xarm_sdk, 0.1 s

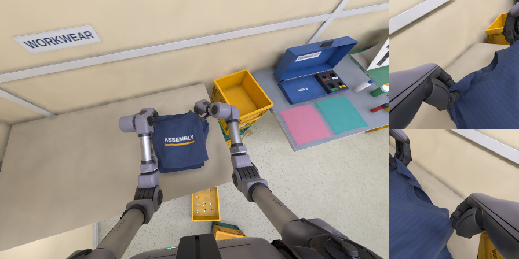R 596 -68 119, 1 19 -98, 92 39 8, 0, tips 12 52 119, 21 57 125, 5 56 125, -11 51 122, -29 52 109. L 573 185 133, 1 -14 -99, -99 16 -3, 0, tips 15 -47 121, 21 -59 125, 5 -57 125, -11 -52 122, -29 -53 110. Base. Camera 216 -6 834, 36 -4 -93, -11 -99 0
right.set_servo_cartesian([595.6, -67.8, 118.9, 175.1, -10.1, 113.7])
right.set_gripper_position(0)
right.move_thumb(11.9, 52.2, 119.2)
right.move_index(21.3, 56.6, 125.5)
right.move_middle(5.0, 55.6, 124.8)
right.move_ring(-11.1, 50.9, 121.8)
right.move_little(-29.0, 51.6, 109.1)
left.set_servo_cartesian([572.8, 185.1, 133.0, -178.4, -8.1, -99.3])
left.set_gripper_position(0)
left.move_thumb(15.3, -46.7, 121.0)
left.move_index(21.5, -58.9, 125.2)
left.move_middle(5.0, -56.9, 125.0)
left.move_ring(-11.2, -51.6, 121.7)
left.move_little(-29.4, -53.2, 109.7)
base.move(0.0, 0.0, 0.0)

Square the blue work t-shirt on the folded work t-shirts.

right.set_servo_cartesian([594.5, -68.7, 122.9, 175.2, -10.2, 113.6])
right.move_thumb(20.5, 79.9, 100.4)
right.move_index(19.3, 32.1, 113.4)
right.move_middle(5.0, 44.6, 119.2)
right.move_ring(-11.2, 50.9, 121.8)
right.move_little(-29.2, 51.5, 109.1)
left.set_servo_cartesian([572.1, 184.9, 137.6, -178.0, -8.1, -98.8])
left.move_thumb(21.3, -79.2, 100.0)
left.move_index(19.5, -35.4, 113.9)
left.move_middle(5.0, -44.0, 118.7)
left.move_ring(-11.2, -51.5, 121.7)
left.move_little(-29.9, -53.9, 109.7)
base.move(0.0, -0.2, 0.0)
